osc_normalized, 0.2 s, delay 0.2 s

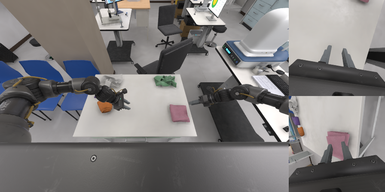R 459 -359 898, 13 66 -74, 18 -75 -64, 29. L 430 115 919, 8 -51 -86, -99 -16 0, 34. Base. Camera 119 0 1542, 53 0 -85, 0 -100 0

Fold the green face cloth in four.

[0.211, -0.015, -0.020, -0.014, -0.169, 0.042, 0.48, 0.000, 0.000, 0.000, 0.000, 0.000, 0.000, 0.38, 0.000, 0.000, 0.000]
